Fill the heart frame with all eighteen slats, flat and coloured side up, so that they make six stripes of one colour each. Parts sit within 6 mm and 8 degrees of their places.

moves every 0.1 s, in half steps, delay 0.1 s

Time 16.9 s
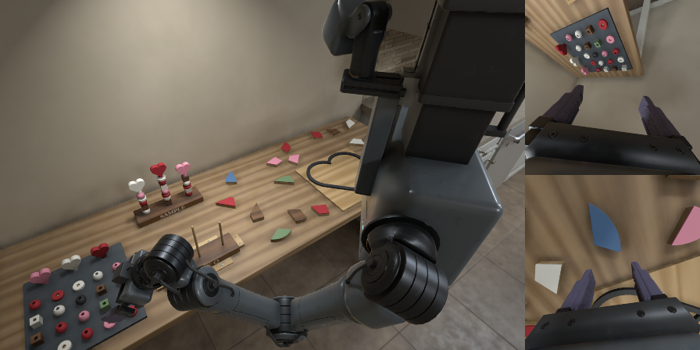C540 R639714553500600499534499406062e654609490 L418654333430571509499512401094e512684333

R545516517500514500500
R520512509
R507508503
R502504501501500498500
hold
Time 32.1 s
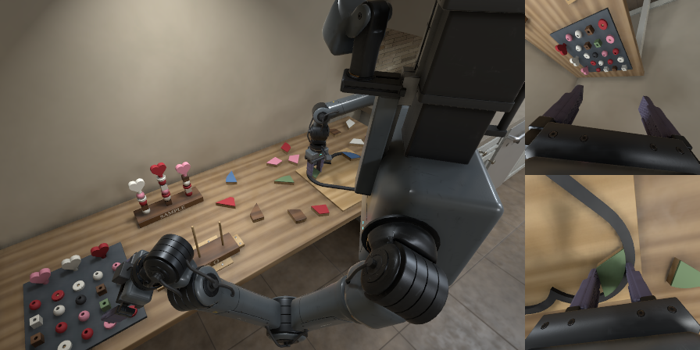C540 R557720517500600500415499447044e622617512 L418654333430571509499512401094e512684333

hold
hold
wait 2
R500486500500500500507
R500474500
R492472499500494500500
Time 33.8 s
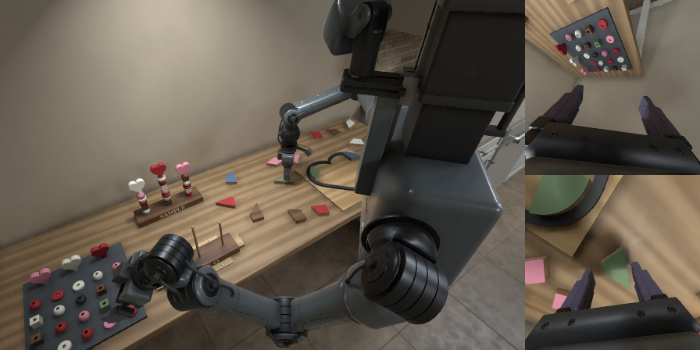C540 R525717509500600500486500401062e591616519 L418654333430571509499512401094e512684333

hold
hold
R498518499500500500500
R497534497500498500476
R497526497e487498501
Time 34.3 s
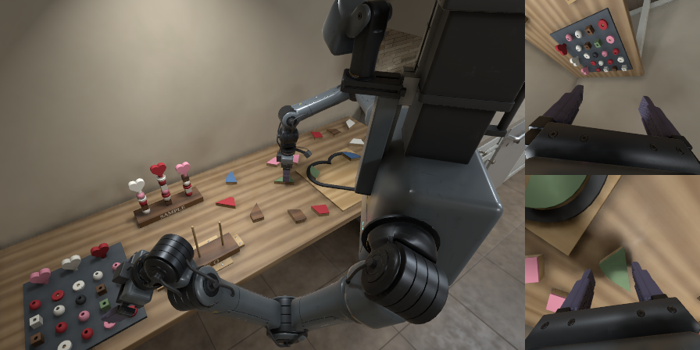C540 R525721509500600500488500401062e589617518 L418654333430571509499512401094e512684333

R498510499
hold
hold
hold
hold
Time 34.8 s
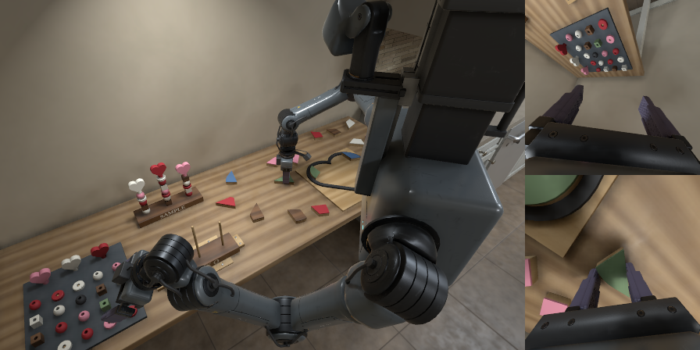C540 R524723509500600500488500401045e587616518 L418654333430571509499512401094e512684333

hold
R500500500500500500492
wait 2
R500484500
R500468500
R504460500500494500500
R512460498500484500500
R523468497500464500500
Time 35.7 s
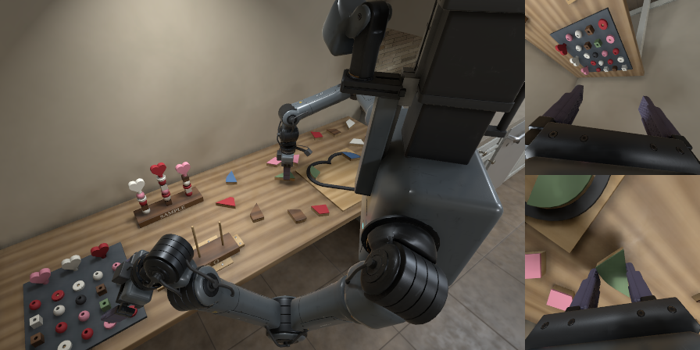C540 R525716509500600500492500400045e590615519 L418654333430571509499512401094e512684333

R536480496500444500500
R545490495500426500500
R553498494500416500500
R554500495500414500500
R556500496500412500500
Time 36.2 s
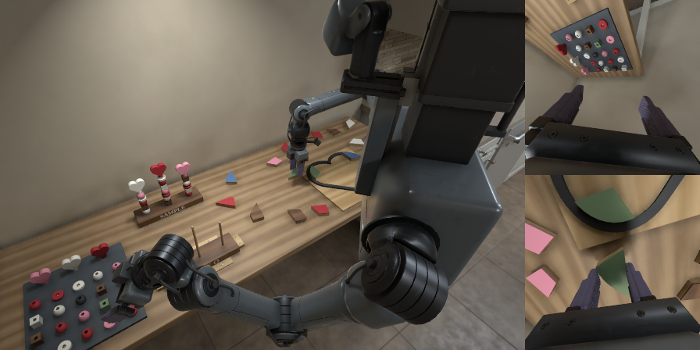C540 R536712508500600500553500415045e602615518 L418654333430571509499512401094e512684333

R557500494501410498500
R555502493501410498500
R554502495500412500500e559508479
R554500495500412500500e561510478
R553500492500412500500e560504478
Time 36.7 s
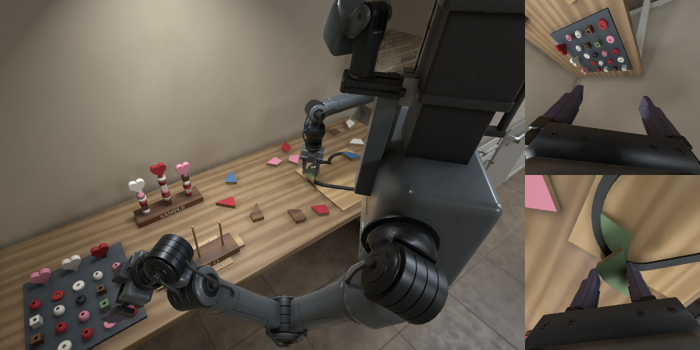C540 R552712506500600500599500484045e618617514 L418654333430571509499512401094e512684333

R553502494500414500500e551492478
R545504495500426500500
R536506498500442500500
R522508499500462500500
R512508498500480500500
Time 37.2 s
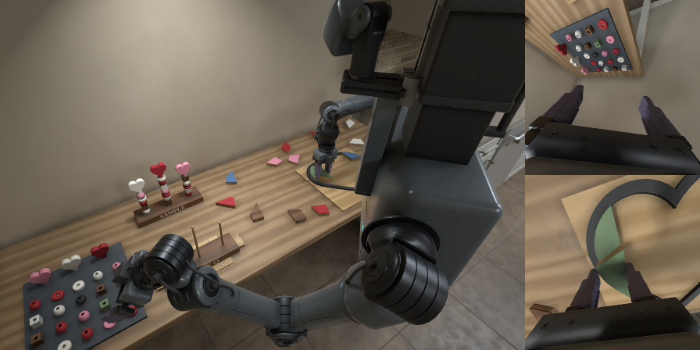C540 R564713505500600500587500550045e631616508 L418654333430571509499512401094e512684333

hold
hold
R500500500500500500500
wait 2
R499502502500498500500
R499504502500496500500
R500512500
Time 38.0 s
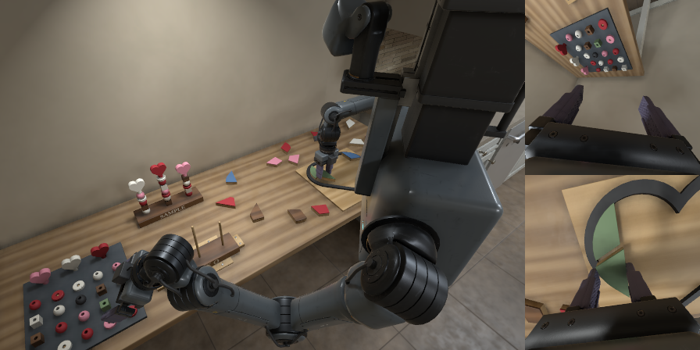C540 R565714505500600500583500556045e632616508 L418654333430571509499512401094e512685333

R500520500
R500524500
R500522500
R498514499
R494506498
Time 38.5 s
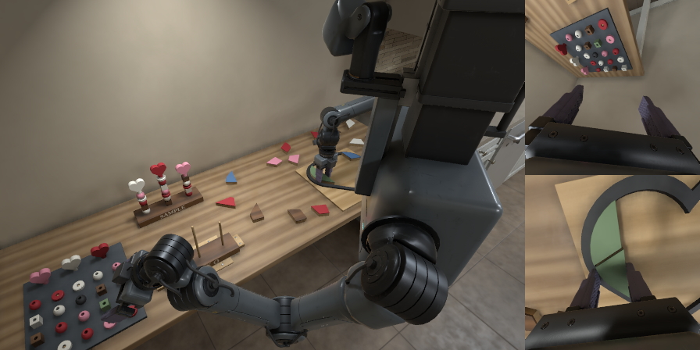C540 R565720505500600500583500556045e630616509 L418654333430571509499512401094e512685333

hold
hold
hold
R500500500500500500510
hold
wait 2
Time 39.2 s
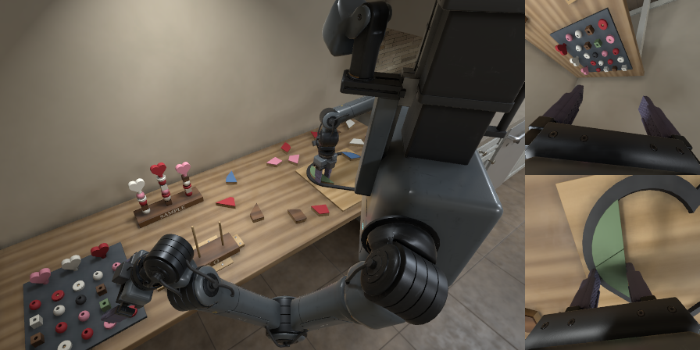C540 R564720505500600500583500556050e629616509 L418654333430571509499512401094e512685333

hold
hold
R500486500500500500507
R497474501
R491472501
R478476501500502500500
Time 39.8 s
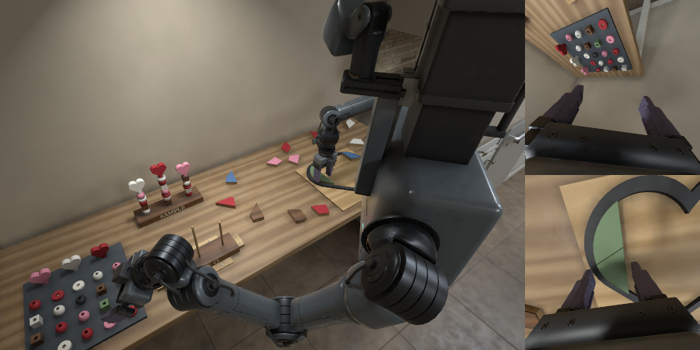C540 R564717505500600500583500556062e630615509 L418654333430571509499512401094e512684333

R448484504500504500500
R420494505500504500500
R395498505500506500500
R384500507500508500500
R378500506500508500500e373500526
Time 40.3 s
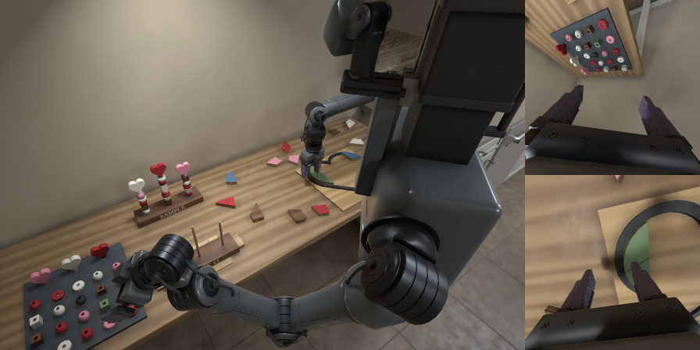C540 R547714506500600500585500553062e614616515 L418654333430571509499512401094e512685333

R376500506500508500500e372496515
R377500508500508500500e377494504
R379500509500508500500e379496494
R377498508502508501500
R376498506502508501500
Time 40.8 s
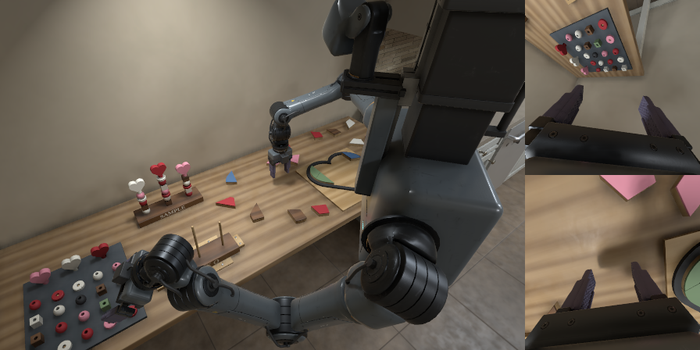C540 R513714508501600500589499546062e579615518 L418654333430571509499512401094e512684333

R378500506500508500500
R379502507499508502500
R379502507501508503500
R383504509502508501500
R397510506500508500500
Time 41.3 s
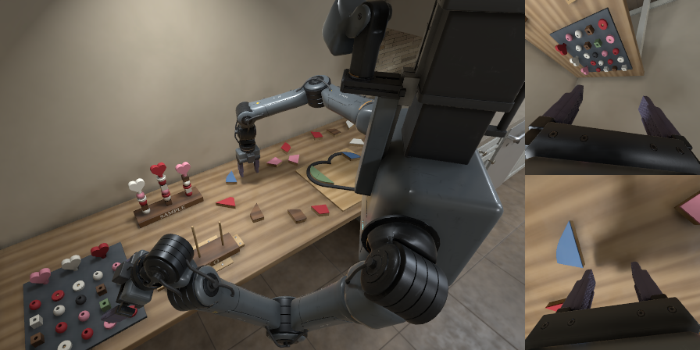C540 R479714509500600500592500539062e547618506 L418654333430571509499512401094e512684333

R420516505500506500500
R452518506
R476514505502502501500
R493508506
R498504504502500501500
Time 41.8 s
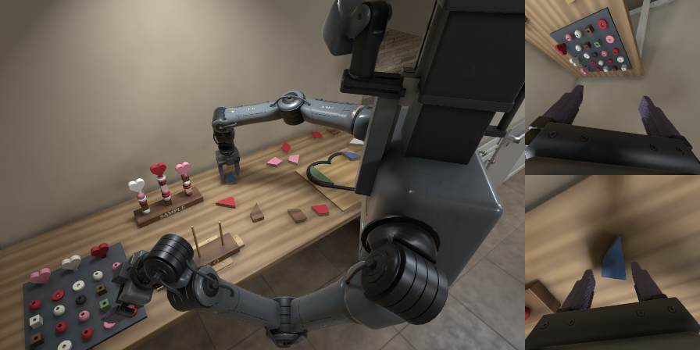C540 R460717510501600499594499535062e525623487 L418654333430571509499512401094e512684333

hold
hold
R502518501
R503534499500500500476
R502528496
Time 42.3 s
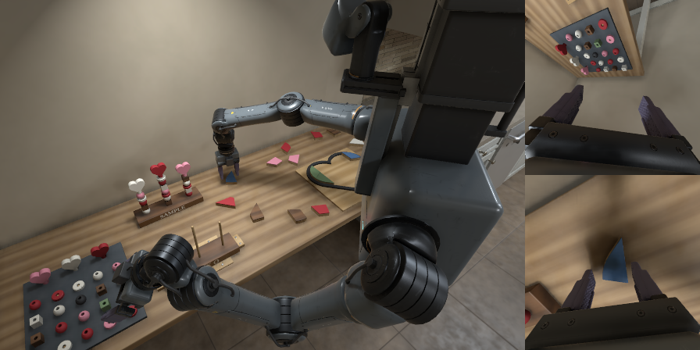C540 R460719510500600500594500535062e525625487 L418654333430571509499512401094e512684333

hold
R499500502
hold
hold
hold
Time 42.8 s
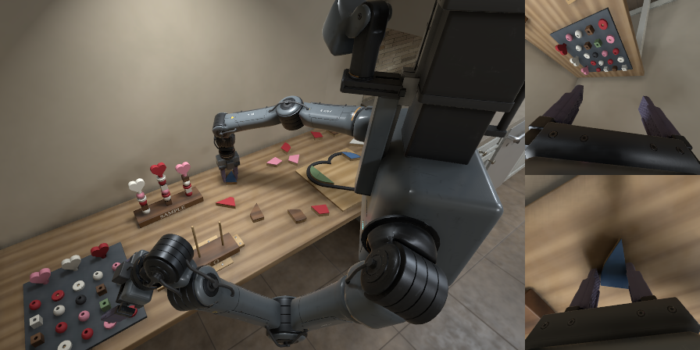C540 R460723510500600500594499535045e524627486 L418654333430571509499512401094e512684333

hold
R500500500500500500492
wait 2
R500484500
R502468501
R509458504500506500500
R522458505500512500500e537464542
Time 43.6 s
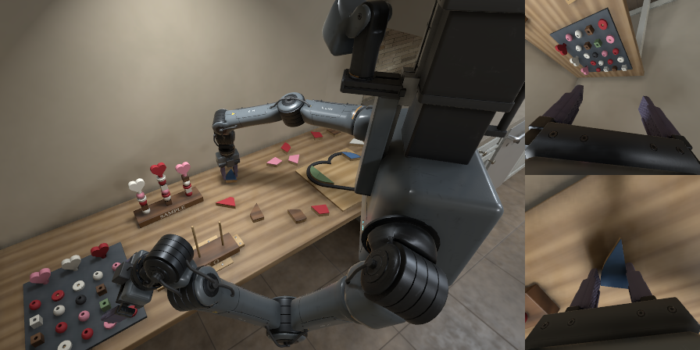C540 R460718510500600500594500534045e526625487 L418654333430571509499512401094e512684333

R551468509498526499500e563470562
R579482514498542499500e585480576
R601492517500554500500e603488579
R612496517500562500500e616486569
R618500518498564499500e615490558
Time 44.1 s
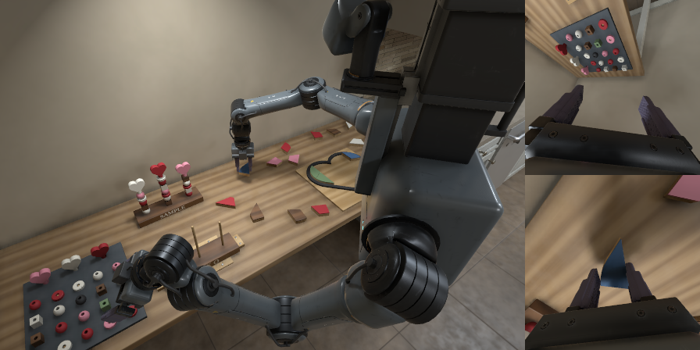C540 R480712514500600501600500498045e545618505 L418654333430571509499512401094e512684333

R620502519498564499500
R620502519498564499500
R618500518498564499500
R618500518500566500500
R618500520500566500500
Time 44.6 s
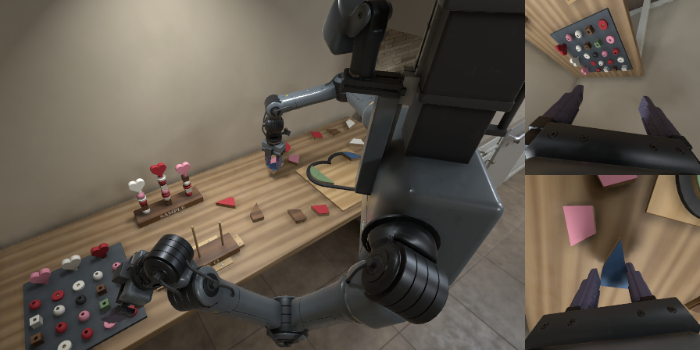C540 R513712519500600500580500440045e578617518 L418654333430571509499512401094e513684333

R620502521498564499500
R620500521498564499500
R618500520498564499500
R618500520500564500500
R618500520501566498500e602494465
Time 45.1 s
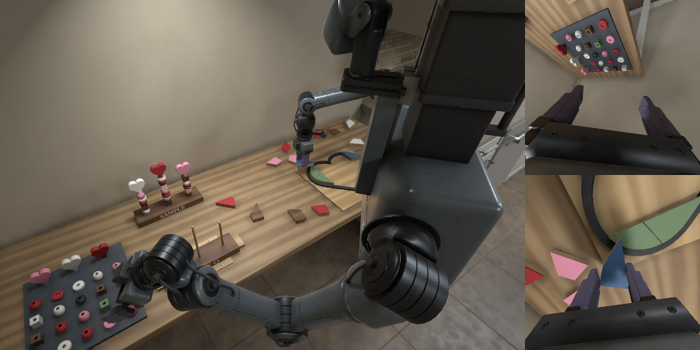C540 R546712525500600499529500404045e610615516 L418654333430571509499512401094e513684333

R620500519499566497500e600494460
R620500519498564499500e596492454
R620500521500564500500e592490448
R618502520500564500500e580492445
R618502520500564500500e575492443
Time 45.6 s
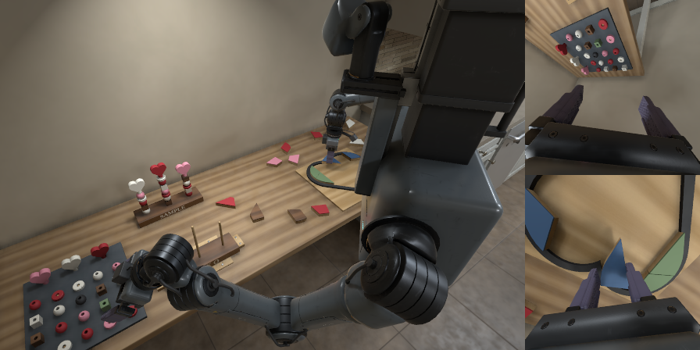C540 R580712531500600500467500406045e638613504 L418654333430571509499512401094e512684333

R617500522500562500500e568496442
R613500520501560498500
R598504516501554498500
R577508513500542500500
R548508510500526500500
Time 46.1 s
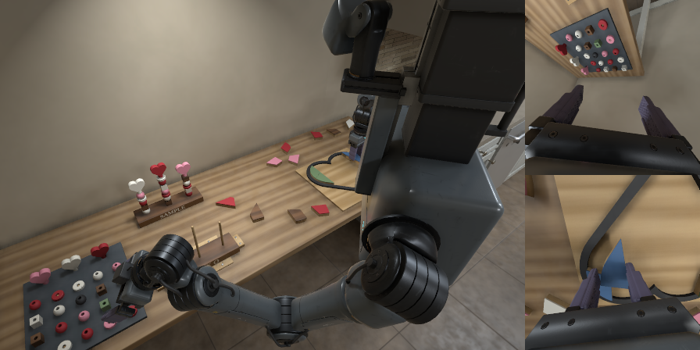C540 R609713536500600500421500438045e654611490 L418654333430571509499512401094e512684333

R522508505500512500500
R506504501
R502500501
hold
hold
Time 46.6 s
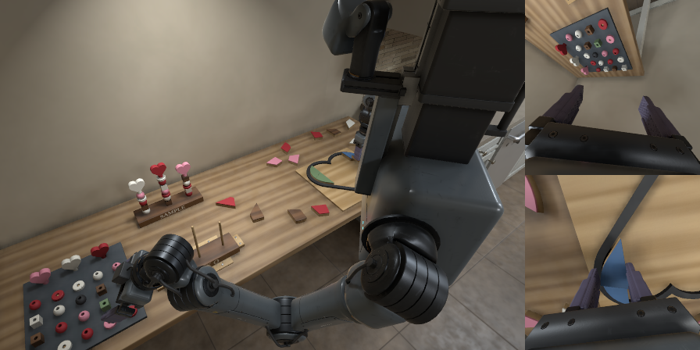C540 R614714537500600500416499445045e656611487 L418654333430571509499512401094e512684333

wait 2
R499502497500504500500
R497506497
R499514497500502500500
R498520499e498512504
R500522500e498516504
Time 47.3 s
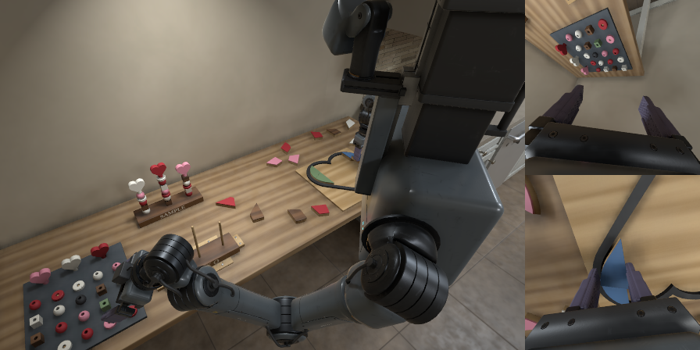C540 R614716537500600500415500447045e656612488 L418654333430571509499512401094e512684333

R500522500
R504514502
R504506506
hold
hold
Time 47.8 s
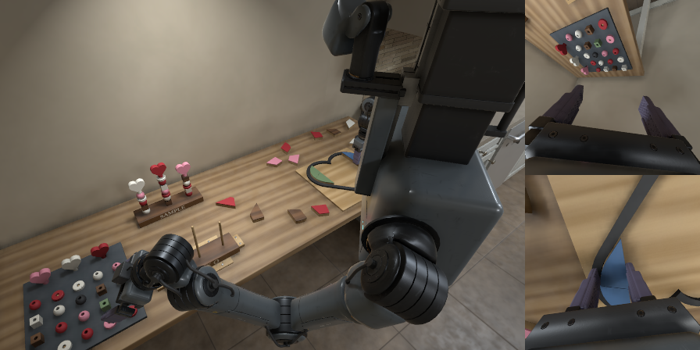C540 R614720537500600500415499447045e655614488 L418654333430571509499512401094e512684333

hold
R500500500500500500511
hold
hold
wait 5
R500488500500500500507
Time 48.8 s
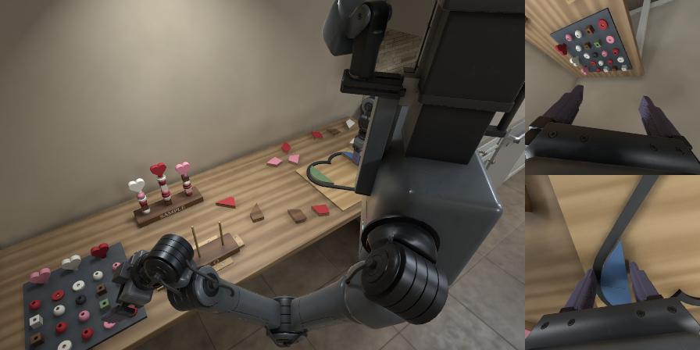C540 R614720538500600500415500447056e655614489 L418654333430571509499512401094e512684333

R503474499
R511470500500502500500
R522474499500504500500
R552484496500510500500
R583494494500516500500
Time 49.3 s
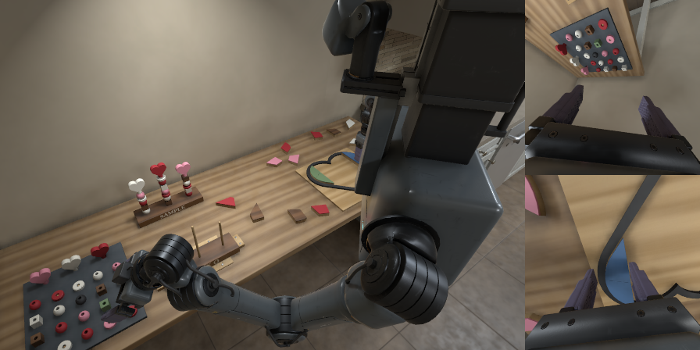C540 R617714537500600500415500448056e657612486 L418654333430571509499512401094e512684333

R607500494500520500500e531496452
R621500493500522500500e530500450
R626502491500522500500e521476461
R626502491500524500500e506450481
R627500493500524500500e504462486
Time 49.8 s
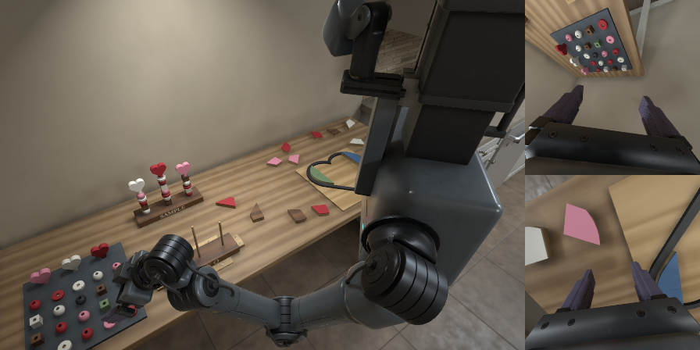C540 R646714536499600500406499465063e665608474 L418654333430571509499512401094e512684333

R622502494501522498500
R605508493501520498500
R583516494500516500500
R551518498500510500500
R524514499
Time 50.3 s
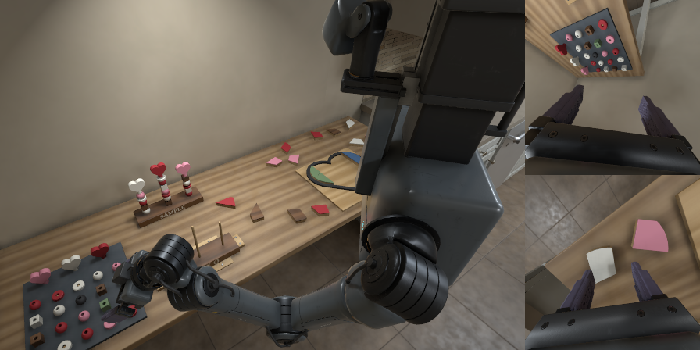C540 R677716534499600500401499484063e666606472 L418654333430571509499512401094e512684333

R509508499
hold
hold
hold
hold
R498516499
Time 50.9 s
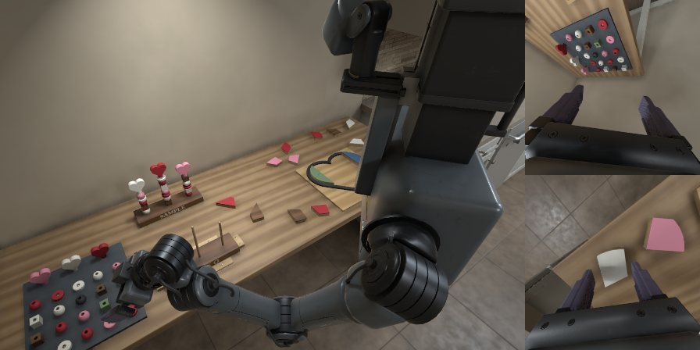C540 R680718534500600500401500486063e666607473 L418654333430571509499512401094e512684333

R496530498500500500475
R496524498
R498510499
hold
hold
